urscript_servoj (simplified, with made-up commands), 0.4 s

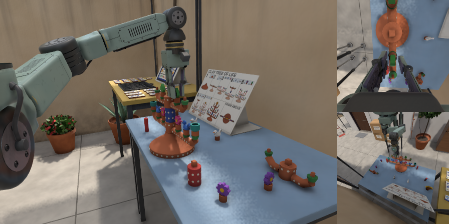R joints -80 106 79 73 78 105 88, 668 389 251, 1 1 -100, 100 8 1, 29. Torso joints 617. Base. Camera 386 -325 408, 31 91 -29, 94 -34 -5
servoj([-1.3889, 1.8414, 1.3716, 1.2784, 1.3686, 1.8257, 1.5432])
rq_move(194)
set_torso([0.617])
set_base([0.000, 0.000, 0.0000])

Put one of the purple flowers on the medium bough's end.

servoj([-1.3794, 1.8634, 1.3600, 1.2533, 1.3563, 1.8469, 1.5510])
set_base([0.000, 0.000, 0.0001])
